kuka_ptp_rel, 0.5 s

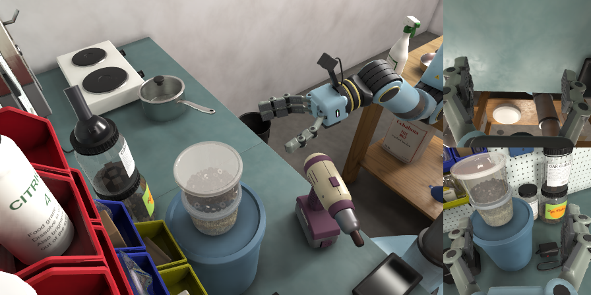R joints 15 -2 115 -19 -54 -161, 618 -290 359, 94 -25 -22, -28 -95 -11, 104. L joints 49 0 54 0 -103 0, 614 242 168, 0 0 -100, 0 -100 0, 104. Torso joints 680. Camera 927 56 789, -34 -61 -72, -84 54 -6

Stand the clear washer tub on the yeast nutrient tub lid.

END
